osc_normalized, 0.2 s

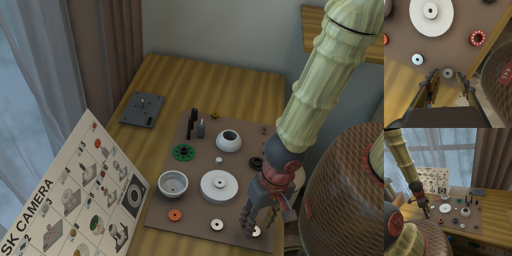R 344 63 52, 0 0 -100, -93 -37 0, 46. Camera 541 537 829, -2 -72 -69, -100 -4 6

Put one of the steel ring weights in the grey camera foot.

[0.008, -0.005, -0.058, 0.000, 0.000, 0.000, 0.30]
